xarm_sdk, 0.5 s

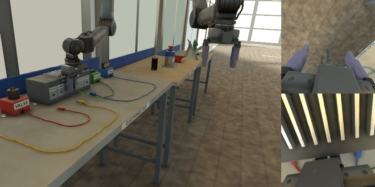R 355 -382 52, -3 -8 -100, -91 41 0, 13. L 608 231 257, 0 0 -100, 0 -100 0, 94. Base. Camera 1411 -62 404, -95 2 -32, 0 100 5
right.set_servo_cartesian([355.3, -382.5, 52.2, 180.0, -4.8, -114.0])
right.set_gripper_position(114)
left.set_servo_cartesian([607.8, 231.0, 256.9, -180.0, 0.0, 0.0])
left.set_gripper_position(850)
base.move(0.0, 0.0, 0.0)

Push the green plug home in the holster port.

right.set_servo_cartesian([347.6, -401.5, 54.9, 180.0, -7.8, -114.1])
right.set_gripper_position(3)
left.set_servo_cartesian([607.4, 230.7, 256.7, -180.0, 0.0, 0.0])
base.move(0.3, 0.5, 0.1)
